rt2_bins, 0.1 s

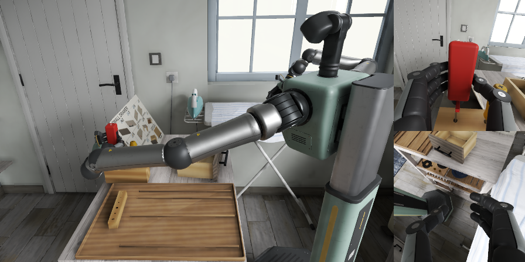R 428 -247 237, 9 64 -77, 98 -19 -4, 42, tips 0 -31 145, 23 29 147, 0 29 146, -23 29 147. L 649 591 208, 76 -65 0, -65 -76 1, 35, tips 0 28 145, 23 -25 146, 0 -25 146, -23 -25 146. Base. Camera -394 945 725, 71 -56 -42, -62 -78 -2

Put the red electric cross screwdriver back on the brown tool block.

0 128 128 128 128 128 128 170 128 128 128 128 128 128 128 128 128 128 128 128 127 128 124 128 128 128 213 128 128 128 128 128 128 128 128 128 128 128 128 128 128 128
